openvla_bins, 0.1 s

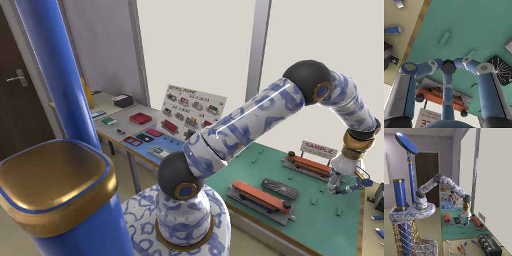R 517 217 709, 3 88 48, -83 -24 51, 22, tips 0 -19 145, 17 11 146, -16 9 146. Base. Camera 623, -3 -88 -48

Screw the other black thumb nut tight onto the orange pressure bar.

112 125 130 127 116 121 14 128 128 128 128 128 128 128 128 128 128 128 128
